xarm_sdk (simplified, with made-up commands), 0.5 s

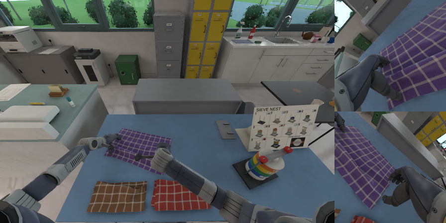R 430 35 903, 0 0 -100, 100 -1 0, 50, tips 15 14 124, 21 79 125, 4 80 126, -12 80 122, -28 82 109. L 547 354 814, 1 -1 -100, -98 21 -1, 96, tips 15 12 123, 21 -104 124, 4 -105 125, -13 -106 121, -27 -100 104. Base. Head 0 44. Camera 115 2 1561, 72 0 -70, 0 -100 0
right.set_servo_cartesian([430.2, 35.3, 903.0, -179.9, 0.1, 89.5])
right.set_gripper_position(443)
right.move_thumb(15.1, 14.3, 124.3)
right.move_index(20.9, 79.0, 125.3)
right.move_middle(4.1, 79.6, 125.5)
right.move_ring(-12.5, 80.1, 121.9)
right.move_little(-28.0, 82.4, 109.4)
left.set_servo_cartesian([547.4, 354.5, 813.7, -179.2, -0.3, -102.3])
left.set_gripper_position(850)
left.move_thumb(15.1, 11.9, 122.8)
left.move_index(20.9, -104.2, 124.5)
left.move_middle(3.7, -104.8, 124.9)
left.move_ring(-12.9, -105.6, 121.5)
left.move_little(-27.4, -100.3, 104.4)
base.move(0.0, 0.0, 0.0)
head.move(0.0, 44.1)

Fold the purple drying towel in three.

right.set_servo_cartesian([430.4, 35.3, 902.8, -179.9, 0.1, 89.5])
right.set_gripper_position(445)
right.move_thumb(15.2, 14.7, 124.5)
right.move_index(20.9, 78.9, 125.4)
right.move_middle(4.1, 79.8, 125.6)
right.move_ring(-12.5, 79.9, 121.9)
right.move_little(-27.9, 82.9, 109.3)
left.set_servo_cartesian([548.7, 354.4, 811.6, -179.3, -0.3, -102.3])
left.move_thumb(15.0, 11.4, 122.7)
left.move_index(20.9, -105.4, 124.2)
left.move_middle(3.8, -107.8, 125.9)
left.move_ring(-12.8, -106.7, 121.5)
left.move_little(-27.8, -104.2, 102.0)
